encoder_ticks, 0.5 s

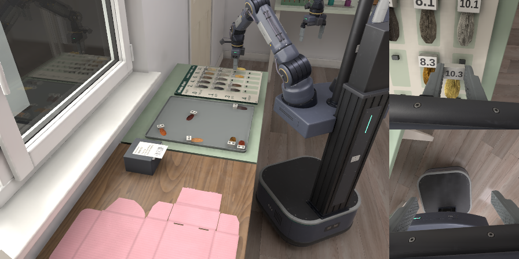R joints -25 11 5 106 -19 74 37, 361 -109 241, 0 0 -100, 0 -100 0, 110. L joints 0 43 -3 84 -22 54 65, 540 240 55, -1 0 -100, 81 -58 -1, 29. Torso joints 430. Base. Camera -992 1068 815, 77 -29 -58, -35 -94 0
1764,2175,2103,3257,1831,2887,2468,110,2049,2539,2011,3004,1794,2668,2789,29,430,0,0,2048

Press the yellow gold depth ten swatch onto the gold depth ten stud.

1764,2175,2103,3257,1832,2887,2468,110,2042,2569,2007,2969,1799,2670,2806,19,430,0,0,2048
